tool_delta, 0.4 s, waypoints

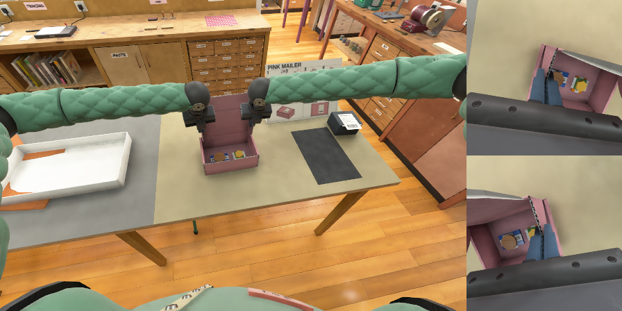R 79 560 633, -5 94 34, 99 1 12, 2. L -130 558 595, -8 95 31, 96 -1 27, 2. Base. Head 2 50. Camera 748, 0 77 63, 100 0 0

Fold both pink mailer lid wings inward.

R462503515504538503498 L462498515497538498498 B500500500
